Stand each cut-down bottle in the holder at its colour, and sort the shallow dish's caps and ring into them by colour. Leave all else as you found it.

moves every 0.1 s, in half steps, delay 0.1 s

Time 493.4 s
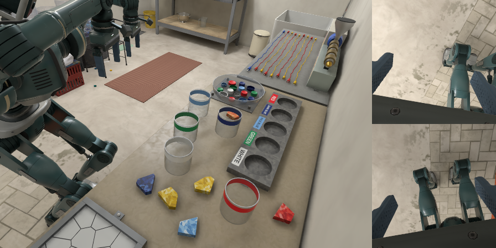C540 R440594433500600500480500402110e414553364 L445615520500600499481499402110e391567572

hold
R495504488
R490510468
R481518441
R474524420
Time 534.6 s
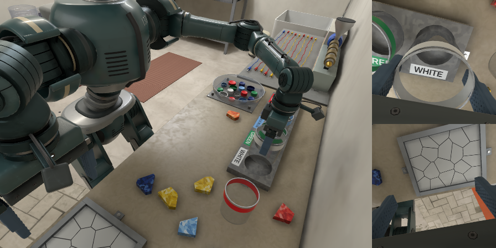C540 R454586300500600500446500416110e384557297 L569622370500600501446500416085e557564444

L498512500
L500500500
hold
hold
hold
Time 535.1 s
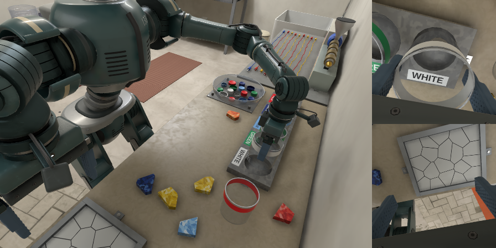C540 R454586300500600500446500416110e384557297 L569625369500600500446500416085e557565444

L500514498498500500500
L500526498
L500534500
L500534500
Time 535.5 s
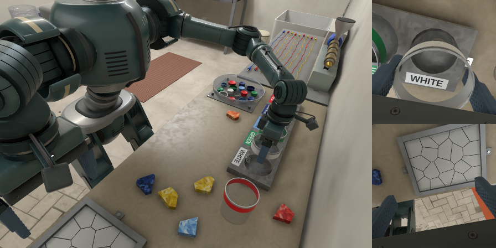C540 R454586300500600500446500416110e384557297 L569629369500600500446499416085e557568444

L500528500
L500518500
L500508500
hold
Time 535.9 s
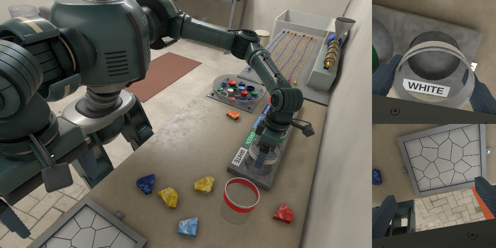C540 R454586300500600500446500416110e384557297 L569633369500600500446500416085e557570444

hold
L500500500500500500508
hold
hold
hold
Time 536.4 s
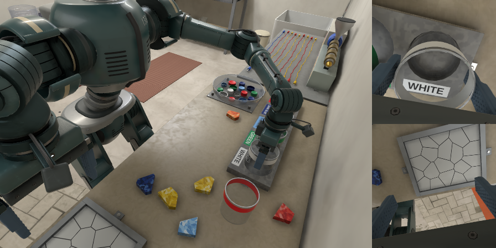C540 R454586300500600500446500416110e384557297 L569634369500600500446500416093e557570444

L500488500
L500464500
L495436494
L484418484e500454484
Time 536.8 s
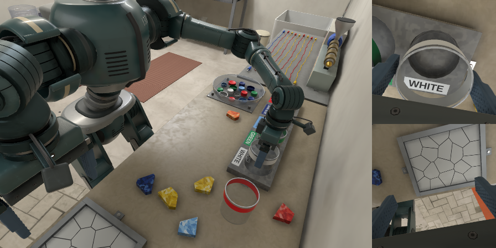C540 R454586300500600500446500416110e384557297 L569628369500600499446500416093e557567444

L470426461
L451452437
L439484420500500500508
L434502413
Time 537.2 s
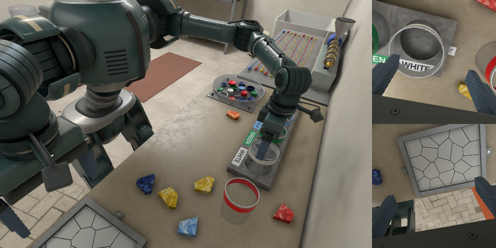C540 R454586300500600500446500416110e384557297 L561615359500600499446500416093e554561433

L434510413
L436512415500500500500e450498417
L443510424
L455508441
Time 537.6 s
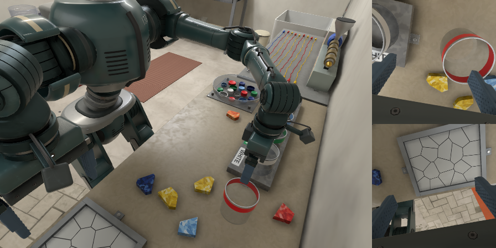C540 R454586300500600500446500416110e384557297 L546617340500600500446500416101e543561414

L471506461
L488502483
hold
L500500502500500500500
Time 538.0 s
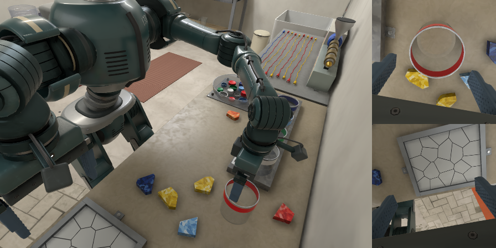C540 R454586300500600500446500416110e384557297 L541618333500600500446500416101e539562409

hold
L504510498
L509524491
L511544489
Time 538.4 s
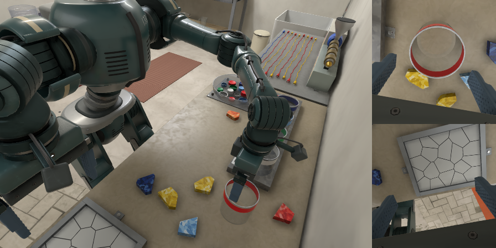C540 R454586300500600500446500416110e384557297 L542619333500600500446500416101e538563408

L507562491
L504566498
L502554500
L500534500
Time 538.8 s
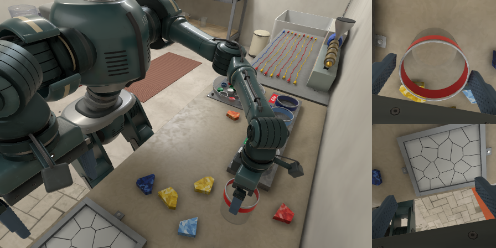C540 R454586300500600500446500416110e384557297 L543632332500600500446500416101e536570407

L500516500
hold
hold
L500498500500500500481
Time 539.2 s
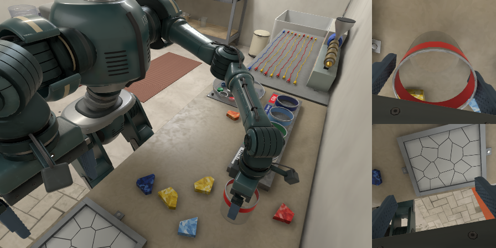C540 R454586300500600500446500416110e384557297 L543635332500600500446500416101e535571406

hold
L500500500
hold
hold
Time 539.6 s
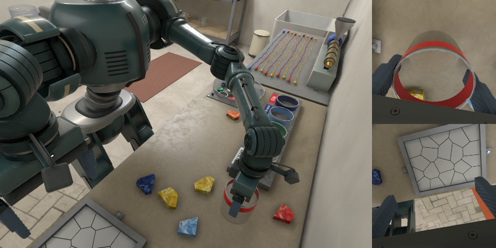C540 R454586300500600500446500416110e384557297 L543635332500600500446500416086e535571406

hold
L500490500
L500474500
L500448498
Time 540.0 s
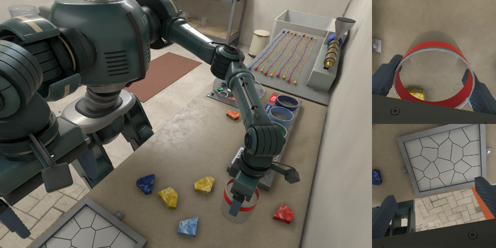C540 R454586300500600500446500416110e384557297 L543632332500600500446500416085e536570407

L498426500e508456501
L498410500e509444505
L498410502
L483418510
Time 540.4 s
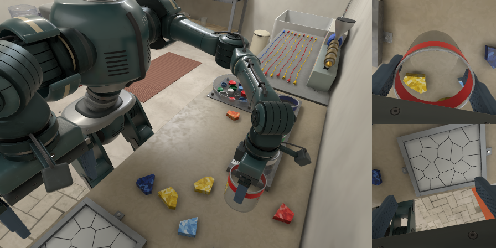C540 R454586300500600500446500416110e384558297 L543615332500600500446500416085e537560407

L458438525
L449462534
L457486531
L472498519
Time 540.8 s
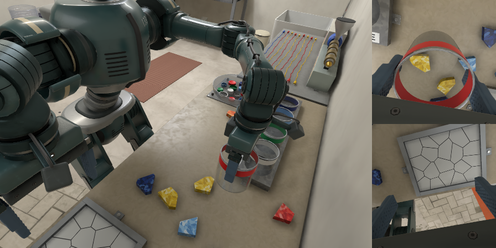C540 R454586300500600500446500416110e384558297 L534605338500600500446500416085e542556413

L485502508
hold
L500500500
hold
B499502500
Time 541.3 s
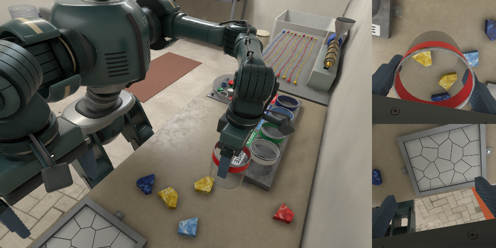C540 R454586300500600500446500416110e384558297 L532605339500600500446500416085e543556414

B498508500
B497517500
B497524500
B496528499
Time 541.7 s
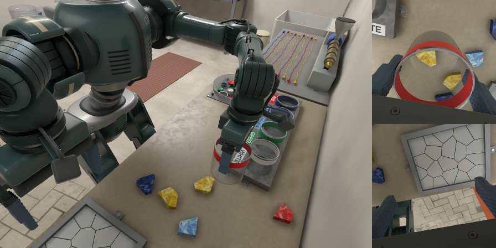C540 R456586306500600500446500416110e386558303 L534605345500600500446500416085e545556420

B496529499
B496526499
B497519500
B499511500
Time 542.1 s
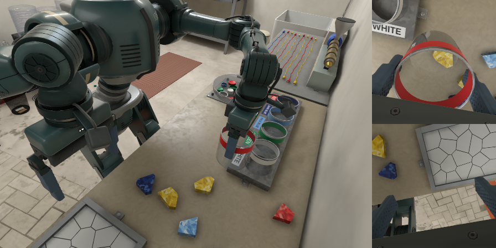C540 R461586317500600500446500416110e391558313 L539605355500600500446500416085e550556430

hold
hold
hold
hold
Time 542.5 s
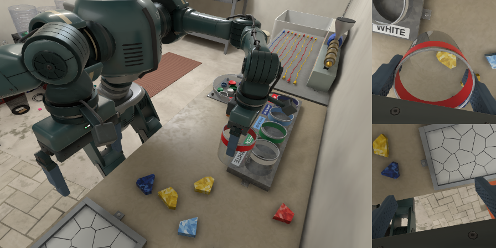C540 R461586317500600500446500416110e391558314 L539605355500600500446500416085e550556430

hold
hold
L516500520
L535498542
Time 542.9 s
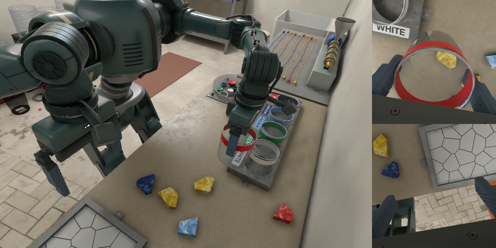C540 R461586317500600500446500416110e391558314 L541605357500600500445500416085e552556432

L554498564
L563498579
L568500585e542498586
Re500500500 L568500585
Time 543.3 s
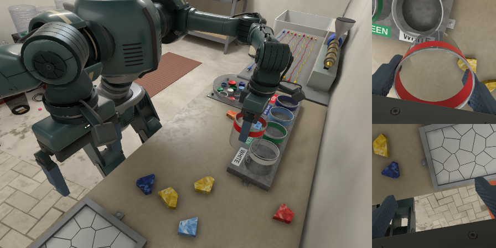C540 R461586317500600500446500416110e391558314 L554605373500600500445500416085e561557448

L570496585
L570498587
L570502589
L570498585
